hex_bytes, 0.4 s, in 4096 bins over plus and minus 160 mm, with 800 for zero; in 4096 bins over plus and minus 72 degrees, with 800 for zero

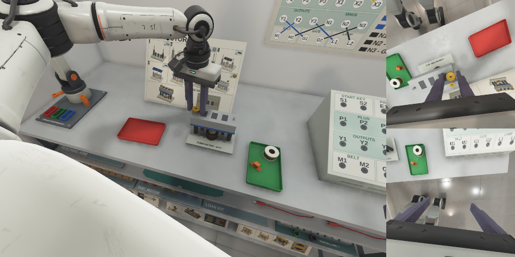R 370 277 35, 0 100 0, 87 0 -49, 128. L 11 389 426, 0 100 0, -87 0 49, 37. Base. Head 29 49. Camera 531, 0 76 65, 100 0 0

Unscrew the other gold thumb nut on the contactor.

800800800800800800000800800800801803ABCFFF800800800800800
